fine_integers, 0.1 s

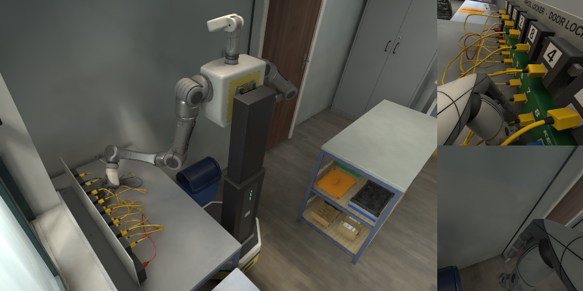R 328 -321 128, 13 11 -99, 64 -77 0, 17, tips 15 27 134, 16 75 135, 7 46 80, -11 44 71. L 302 662 56, 17 65 -74, 97 3 24, 14, tips 15 -29 134, 16 -72 135, 7 -47 80, -11 -43 71. Base. Camera -790 914 1146, 56 -57 -61, -69 -72 4
32794,-32121,12826,-28851,-10523,-2460,1716,1475,2717,13375,1611,7458,13527,682,4648,8013,-1065,4350,7098,30173,66227,5643,-17690,-19892,-9122,1408,1508,-2924,13390,1601,-7172,13502,657,-4733,7977,-1080,-4333,7141,0,0,0

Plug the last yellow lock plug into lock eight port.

32779,-32157,12819,-28846,-10521,-2471,1736,1441,2721,13373,1597,7408,13518,674,4668,8045,-1067,4388,7121,29766,64595,8782,-17908,-19912,-9284,1486,1470,-2919,13391,1554,-7242,13509,624,-4725,8000,-1083,-4335,7161,3,8,0
